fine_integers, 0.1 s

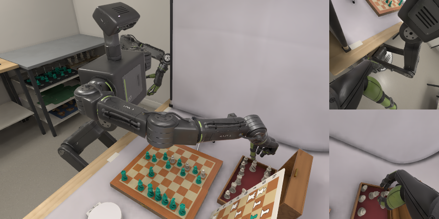R 660 -58 844, 1 0 -100, 61 79 1, 25, tips 15 26 125, 24 66 126, 6 67 125, -10 40 66, -22 39 59. L -15 347 855, -85 -20 -48, -49 63 60, 96, tips 15 12 123, 21 -106 124, 4 -106 125, -13 -107 122, -28 -104 102. Base. Camera 527 -740 1453, -30 78 -55, 94 35 -1
65956,-5751,84429,10093,29635,95,2495,1453,2649,12467,2402,6626,12552,621,6662,12545,-982,4015,6593,-2176,3877,5918,-1452,34697,85537,9911,-18366,-3176,9600,1503,1197,12309,2110,-10566,12424,398,-10619,12530,-1255,-10691,12154,-2815,-10437,10222,0,0,0

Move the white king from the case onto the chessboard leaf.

65931,-5699,83319,10090,29636,95,2483,1467,2644,12465,2331,6583,12554,616,6659,12554,-985,4025,6602,-2156,3870,5912,-1467,34696,85538,9908,-18368,-3173,9600,1503,1197,12309,2111,-10564,12424,398,-10618,12530,-1256,-10691,12154,-2815,-10436,10223,-13,0,-1
